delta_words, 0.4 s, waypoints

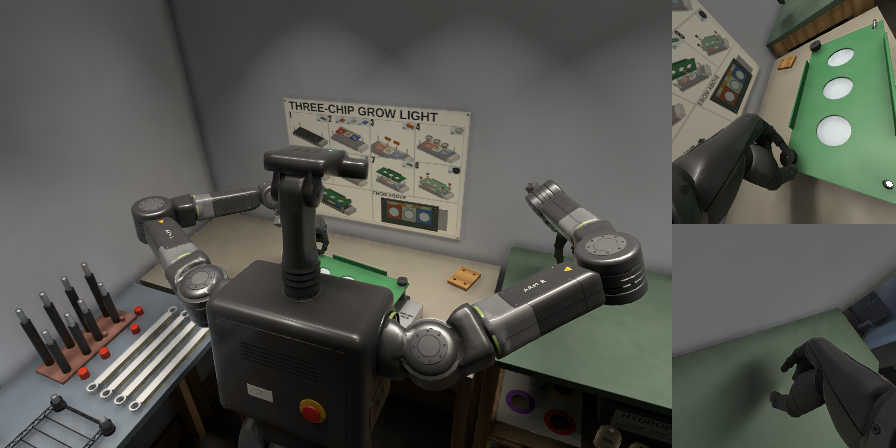R 536 744 920, 0 100 0, 100 0 9, 20, tips 15 22 124, 15 72 126, 6 43 74, -10 40 66, -21 39 60. L -118 797 1097, 0 100 0, -99 0 -13, 13, tips 16 -27 125, 15 -66 125, 7 -45 64, -10 -41 58, -22 -41 52. Base. Camera 896, -4 54 84, 100 7 0

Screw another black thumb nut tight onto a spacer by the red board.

R down 1 tipaway 0 close 1t499500500i500499500m500500500r500500500l500500500 L near 1 cw 4 tipright 1 close 13t499493498i501506499m500500500r500500500l501501500 B500500500
